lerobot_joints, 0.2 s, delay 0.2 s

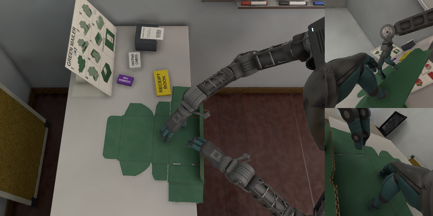R joints 42 13 -43 87 34 -71 6, 605 2 797, 2 1 -100, 78 62 2, 87, tips 15 -4 124, 21 97 126, 3 99 126, -12 99 121. L joints 4 36 -22 126 37 -34 1, 513 96 865, 49 -39 -78, -61 48 -63, 67, tips 15 -5 124, 21 -87 125, 4 -87 125, -12 -87 122. Torso joints 246. Base. Camera 662 544 2147, 0 -44 -90, -100 0 0
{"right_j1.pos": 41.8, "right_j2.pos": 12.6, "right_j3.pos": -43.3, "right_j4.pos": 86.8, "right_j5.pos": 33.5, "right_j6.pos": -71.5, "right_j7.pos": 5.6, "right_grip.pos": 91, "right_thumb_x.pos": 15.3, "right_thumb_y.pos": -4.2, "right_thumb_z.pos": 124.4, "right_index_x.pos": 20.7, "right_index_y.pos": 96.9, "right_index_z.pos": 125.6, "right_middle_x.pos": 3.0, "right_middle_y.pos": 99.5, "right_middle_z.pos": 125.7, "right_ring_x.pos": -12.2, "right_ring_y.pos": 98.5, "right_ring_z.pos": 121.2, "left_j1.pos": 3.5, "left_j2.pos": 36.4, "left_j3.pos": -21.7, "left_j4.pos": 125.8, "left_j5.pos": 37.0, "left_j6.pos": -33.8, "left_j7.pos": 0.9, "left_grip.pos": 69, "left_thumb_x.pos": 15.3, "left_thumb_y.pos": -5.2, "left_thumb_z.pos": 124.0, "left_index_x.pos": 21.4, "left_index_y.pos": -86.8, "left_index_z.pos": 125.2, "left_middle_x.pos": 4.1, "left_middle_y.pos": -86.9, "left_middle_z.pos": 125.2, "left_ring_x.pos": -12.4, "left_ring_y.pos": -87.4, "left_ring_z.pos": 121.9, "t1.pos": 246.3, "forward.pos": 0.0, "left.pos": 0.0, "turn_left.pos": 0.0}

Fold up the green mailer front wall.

{"right_j1.pos": 40.7, "right_j2.pos": 12.8, "right_j3.pos": -43.7, "right_j4.pos": 86.4, "right_j5.pos": 33.5, "right_j6.pos": -70.4, "right_j7.pos": 5.1, "right_grip.pos": 74, "right_thumb_x.pos": 15.3, "right_thumb_y.pos": 15.3, "right_thumb_z.pos": 125.6, "right_index_x.pos": 20.7, "right_index_y.pos": 87.9, "right_index_z.pos": 126.6, "right_middle_x.pos": 3.9, "right_middle_y.pos": 94.8, "right_middle_z.pos": 125.9, "right_ring_x.pos": -12.3, "right_ring_y.pos": 98.3, "right_ring_z.pos": 121.2, "left_j1.pos": 5.6, "left_j2.pos": 36.0, "left_j3.pos": -22.8, "left_j4.pos": 123.7, "left_j5.pos": 37.5, "left_j6.pos": -34.5, "left_j7.pos": 0.5, "left_grip.pos": 51, "left_thumb_x.pos": 13.6, "left_thumb_y.pos": -14.5, "left_thumb_z.pos": 124.7, "left_index_x.pos": 21.5, "left_index_y.pos": -87.0, "left_index_z.pos": 125.2, "left_middle_x.pos": 4.1, "left_middle_y.pos": -87.3, "left_middle_z.pos": 125.2, "left_ring_x.pos": -12.5, "left_ring_y.pos": -87.3, "left_ring_z.pos": 121.9, "t1.pos": 245.4, "forward.pos": 0.2, "left.pos": 0.0, "turn_left.pos": 0.0}
